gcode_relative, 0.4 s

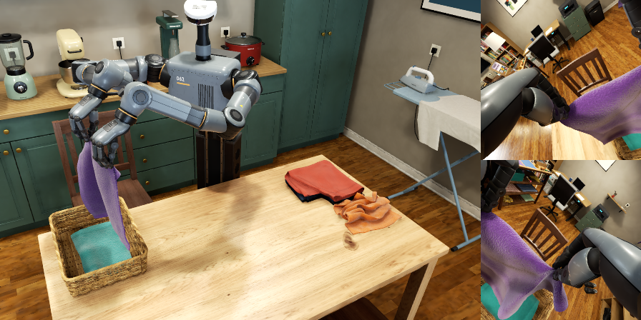R 629 -144 1274, 5 -2 -100, 91 -41 5, 0, tips 15 37 124, 24 51 125, 6 51 125, -13 48 121. L 722 2 1271, 5 -2 -100, -87 49 -6, 0, tips 15 -39 124, 23 -45 123, 6 -54 127, -13 -48 121. Base. Camera 1532 722 1915, -80 -29 -53, -36 93 3

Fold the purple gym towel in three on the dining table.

T1 G91 G1 X15.9 Y42.6 Z0.7 A0.0 B-0.6 C4.3 S0.0
T2 G91 G1 X4.0 Y49.2 Z0.7 A-0.1 B0.0 C4.1 S0.3
